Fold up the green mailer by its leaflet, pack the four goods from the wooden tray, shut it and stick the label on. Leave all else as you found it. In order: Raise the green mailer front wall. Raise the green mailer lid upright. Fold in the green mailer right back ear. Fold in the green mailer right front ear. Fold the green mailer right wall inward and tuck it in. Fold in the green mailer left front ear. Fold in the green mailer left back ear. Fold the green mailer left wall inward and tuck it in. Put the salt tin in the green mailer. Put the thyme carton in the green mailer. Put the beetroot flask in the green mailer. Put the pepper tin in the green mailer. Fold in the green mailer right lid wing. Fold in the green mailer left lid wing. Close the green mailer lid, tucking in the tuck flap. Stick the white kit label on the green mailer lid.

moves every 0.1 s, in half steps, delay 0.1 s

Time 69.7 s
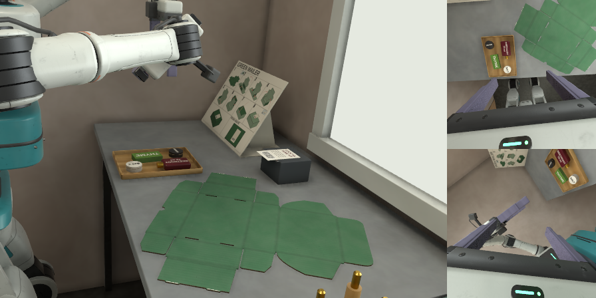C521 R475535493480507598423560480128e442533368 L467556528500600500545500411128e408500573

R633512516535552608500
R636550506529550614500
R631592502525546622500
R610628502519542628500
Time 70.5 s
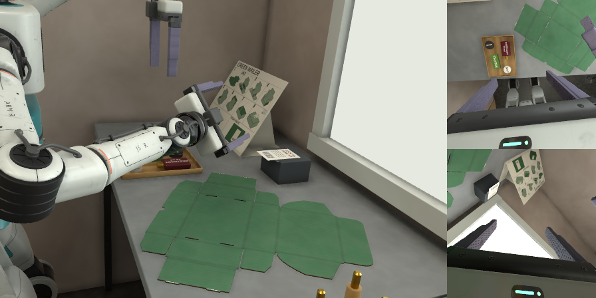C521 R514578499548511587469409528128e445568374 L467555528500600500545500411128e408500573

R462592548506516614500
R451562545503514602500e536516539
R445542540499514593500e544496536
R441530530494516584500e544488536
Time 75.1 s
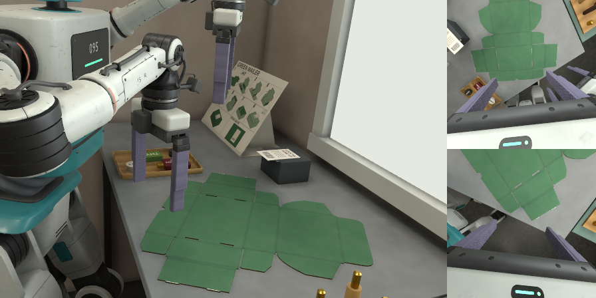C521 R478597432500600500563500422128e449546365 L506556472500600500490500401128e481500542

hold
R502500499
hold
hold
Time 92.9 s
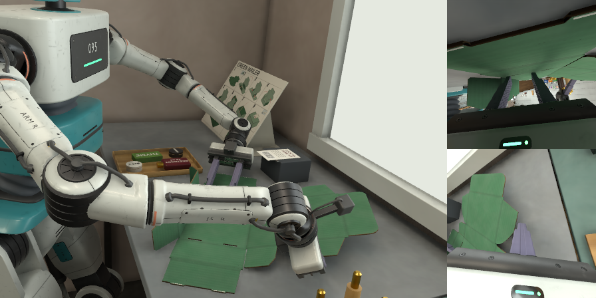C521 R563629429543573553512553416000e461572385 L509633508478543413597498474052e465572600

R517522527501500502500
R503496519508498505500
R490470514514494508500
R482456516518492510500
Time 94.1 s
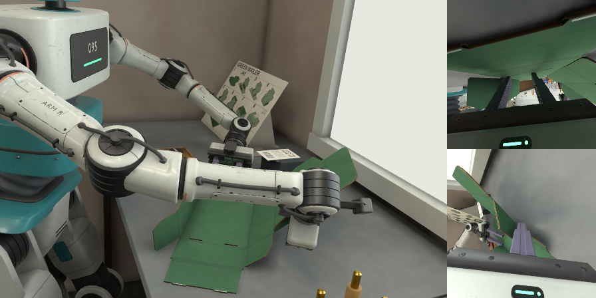C521 R545614445502566575478573436000e469564393 L509633508478543413597498474052e465571600

R440506566479492523500e501492497
R442504565475492513500
R434510579475488506500
R434516582477488498500 L497538502
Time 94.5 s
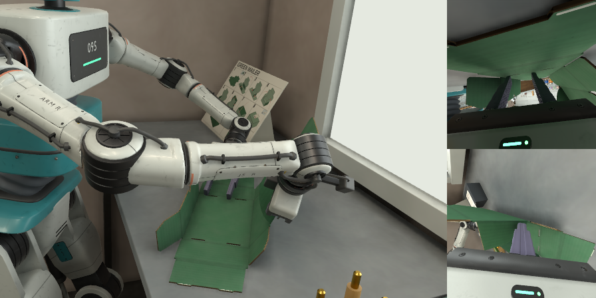C521 R536611452493575566471561427000e469562390 L509633509477544413597498474053e465571599

R446508560478492488500
R452516540475496483500 L495536503
R457532537472496482500
R467550535473496484500
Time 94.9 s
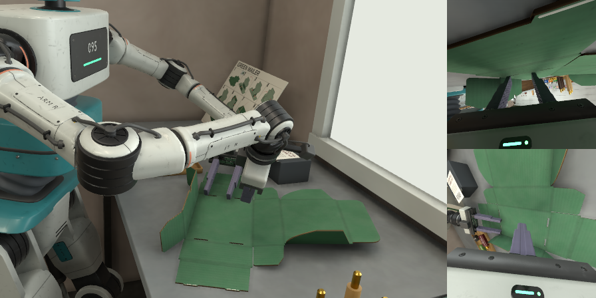C521 R522615468497588548480546414000e467561388 L509633509478543413597498474052e465571600

R477562527474496485500
R478558514482498490500
R478544507491500496500e498506501
R482532502
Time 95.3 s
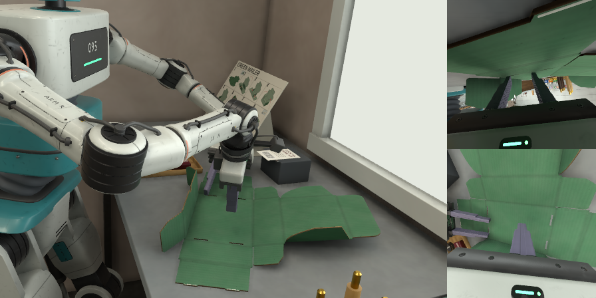C521 R516626473505594533486533407000e468563391 L509633509477543413597498474053e465571599

R491522501
hold
hold
R503502501
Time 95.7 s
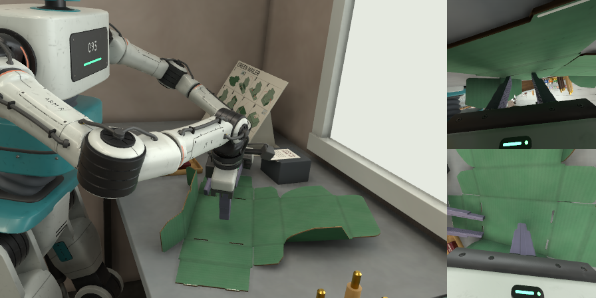C521 R514630473505595532486533407000e468564390 L509633509477544413597498474053e465571599

R505498497
R519482481510500501500
R534464464520500502500
R540464451526502507500
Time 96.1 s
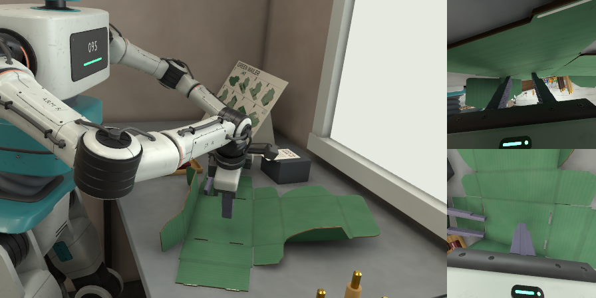C521 R517625469505592539486539409000e465564386 L509633509477543413597498474053e465571599

R541474448528502511500 L497534502510500501503
R545490448528502511500 L494524502510498501500
R552502451524502508500 L492508503
R555520460516500507500 L494482513510496501500
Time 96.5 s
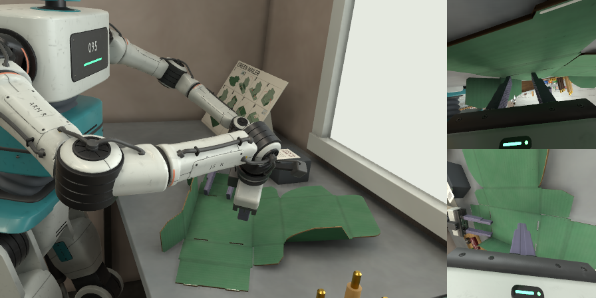C521 R527622458499582557481556419000e462566383 L509633509479545413597499475055e465570601

R553528471508500505500 L500456526510496501504
R531522485 L523432544511494498500
R511510495 L543432558512494497505
L566438553512496497500
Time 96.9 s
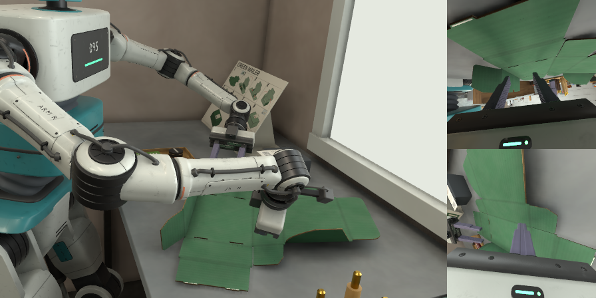C521 R534626454497580560480558421000e465568388 L512623516482551416598500479064e462564606

R500502500 L585450537513496499500
L598466516513494499500e556476458
L600480501512494497500
L578492493511496498500
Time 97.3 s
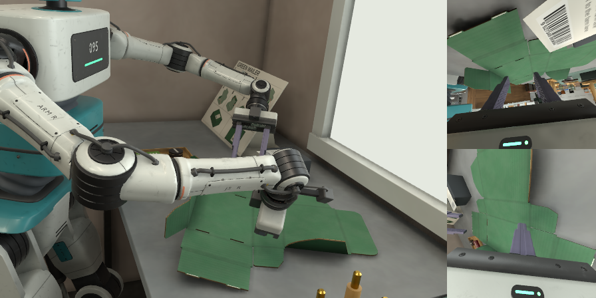C521 R534626454498580560480558421000e465567388 L530613522486559421599500483064e469558602

L549500491508496497500
L523504495503498498500
R500500500
hold
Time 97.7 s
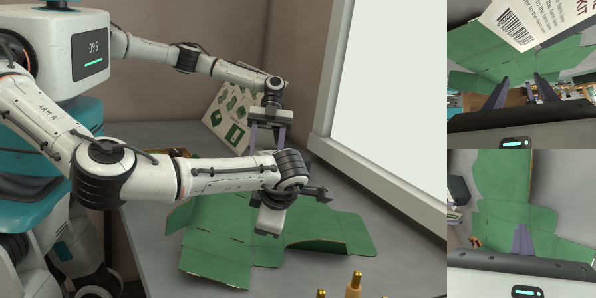C521 R534626454498580559480558421000e465567388 L540613521488563423599500485064e477556593

hold
hold
L500500500
hold
R497500499
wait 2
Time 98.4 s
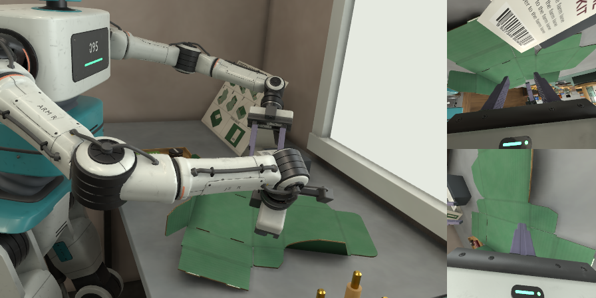C521 R534626454498580559480558421000e465567388 L540613521488563423599500485064e477556593

hold
R506492480501498487500 L461498501496502500492
R512484462505496473500 L423496501489506502500
R514480455504496469500 L407498495488506503500
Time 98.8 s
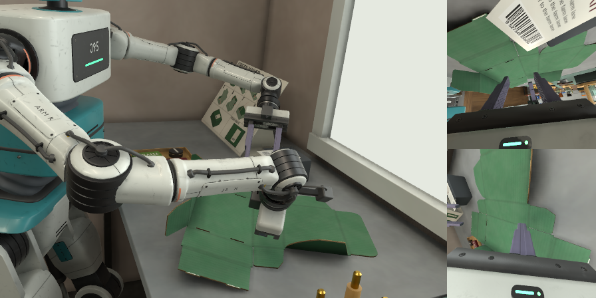C521 R535624450505580560486560421000e461568383 L532613521486560421599500483064e471557599

R521482458504496469500 L413502482486506504500e452504544
R527486460505494471500e474498469 L419514469486508504496e466508529
R532486461505494471500 L428528458488508503500
R538488467504496469500 L443546455488506503500
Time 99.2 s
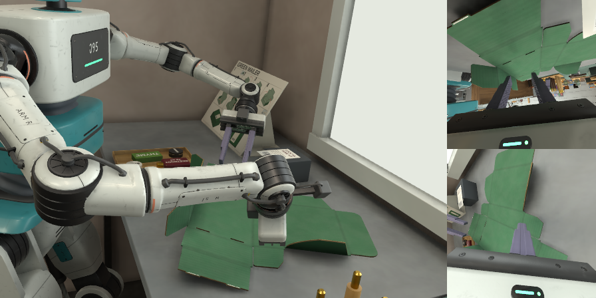C521 R539621442518576563502564423000e456568377 L516614517482553417598500479052e464558606

R540492473504496469500 L461560461488506503500
R545496478504496469500 L475558476491504501500
R547500485505496471500 L486548492
R547502496505496471500 L491540501
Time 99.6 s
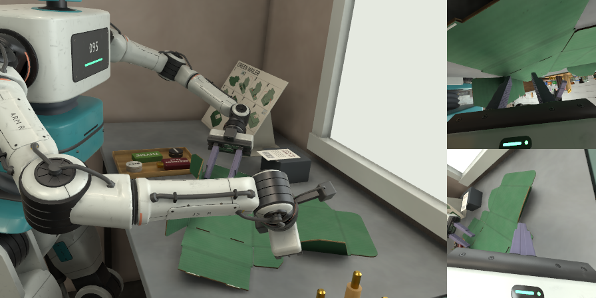C521 R550619436534566567521564426000e453571376 L507627510479547414597500476052e463567604

R548506505504496469500 L496536500
R546512516504496469500 L498536501
R542516521502496470500 L497534499
R532516525502496473500 L497530502
